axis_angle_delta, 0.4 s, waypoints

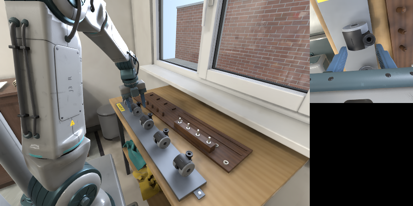R 333 312 72, 13 0 -99, 99 -8 13, 58. Camera 161 -264 407, 37 80 -47, 90 -43 -3

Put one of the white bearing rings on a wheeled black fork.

position: 1.4 2.1 1.3; rotation: 0.06 0.08 -1.00 17.5
